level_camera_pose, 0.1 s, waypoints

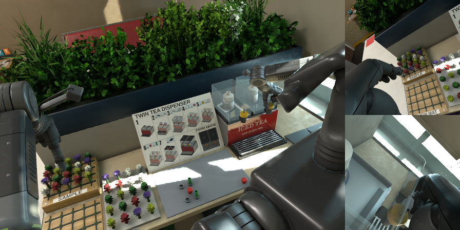R 399 656 955, 1 100 1, 91 -1 42, 22, tips 7 21 124, 25 71 125, 7 45 69, -10 41 62, -22 41 56. L -328 357 412, 0 100 0, 51 0 -86, 96, tips 15 12 123, 21 -106 124, 4 -106 125, -13 -107 122, -28 -104 102. Base. Camera 1670, -7 56 82, 99 13 0
R600664489501600501591499542022t500500500i500500500m500500500r500500500l500500500 L418589353500600500551500414096t500500500i500500500m500500500r500500500l500500500 B500500500

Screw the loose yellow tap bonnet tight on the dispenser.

R600664489501600501591499541008t491511500i509490499m500500499r500500499
